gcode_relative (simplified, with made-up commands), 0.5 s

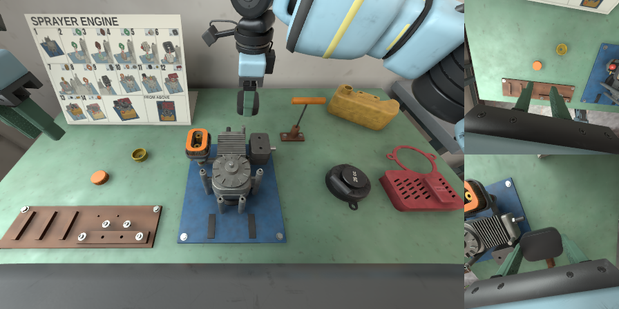R 568 -39 131, 0 0 -100, 100 -6 0, 72. L 412 320 187, 0 0 -100, -10 -99 0, 33. Base. Head 0 54. Camera 212 0 399, 58 0 -81, 0 -100 0

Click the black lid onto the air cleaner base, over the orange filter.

T1 G91 G1 X-75.9 Y79.5 Z13.8 A-0.2 B0.0 C2.4 S61.9
